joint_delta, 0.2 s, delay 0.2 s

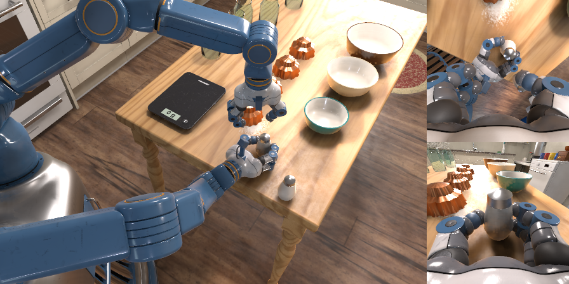R joints 0 85 19 79 154 50 -117, 664 137 795, 83 55 -11, 56 -83 0, 36, tips 0 -30 115, 16 27 117, -15 31 118. L joints 1 57 18 54 -36 74 -171, 635 141 921, 4 -1 -100, 98 -18 4, 52, tips 0 36 108, 15 -39 110, -15 -36 110. Torso joints 105. Camera 426 -432 1564, 11 62 -78, 98 -18 -1

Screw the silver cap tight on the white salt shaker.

R459579500267525390537485t500519491i499486494m500482493 L516297508777472324590498t500500500i500503500m500501500
